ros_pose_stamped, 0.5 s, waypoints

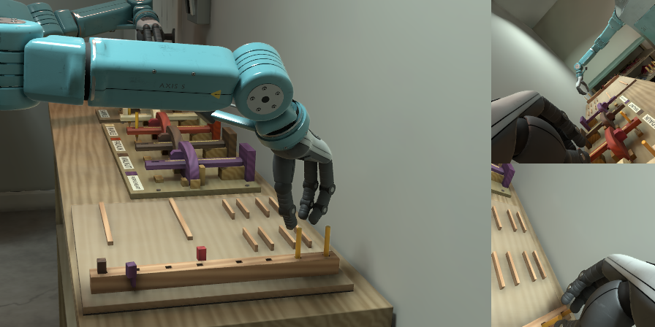R 567 -484 97, 3 2 -100, 87 49 4, 20, tips 15 30 124, 24 64 126, 6 64 126. L 516 385 163, 4 -53 -85, -7 84 -53, 5, tips 16 -37 125, 21 -56 125, 4 -57 125. Base. Camera 232 -1303 424, 29 92 -28, 96 -29 4
right_pose: {position: {x: 0.5668, y: -0.4836, z: 0.0966}, orientation: {x: 0.502, y: 0.864, z: 0.017, w: 0.008}}
right_gripper: {position: 0.0198}
right_thumb: {thumb_x: 0.0152, thumb_y: 0.0295, thumb_z: 0.1245}
right_index: {index_x: 0.0238, index_y: 0.0643, index_z: 0.1256}
right_middle: {middle_x: 0.0062, middle_y: 0.0644, middle_z: 0.1257}
left_pose: {position: {x: 0.5157, y: 0.3850, z: 0.1634}, orientation: {x: -0.040, y: 0.960, z: -0.276, w: 0.011}}
left_gripper: {position: 0.0052}
left_thumb: {thumb_x: 0.0155, thumb_y: -0.0366, thumb_z: 0.1248}
left_index: {index_x: 0.0210, index_y: -0.0562, index_z: 0.1250}
left_middle: {middle_x: 0.0036, middle_y: -0.0573, middle_z: 0.1253}
base: {forward: 0.0000, left: 0.0000, turn_left: 0.000}

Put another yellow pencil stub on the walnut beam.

right_pose: {position: {x: 0.5663, y: -0.4835, z: 0.0676}, orientation: {x: 0.502, y: 0.864, z: 0.012, w: 0.011}}
right_gripper: {position: 0.0192}
right_thumb: {thumb_x: 0.0152, thumb_y: 0.0300, thumb_z: 0.1245}
right_index: {index_x: 0.0238, index_y: 0.0646, index_z: 0.1256}
right_middle: {middle_x: 0.0062, middle_y: 0.0643, middle_z: 0.1257}
left_gripper: {position: 0.0067}
left_thumb: {thumb_x: 0.0156, thumb_y: -0.0364, thumb_z: 0.1248}
left_index: {index_x: 0.0209, index_y: -0.0564, index_z: 0.1250}
left_middle: {middle_x: 0.0036, middle_y: -0.0578, middle_z: 0.1258}
base: {forward: 0.0000, left: 0.0002, turn_left: 0.000}
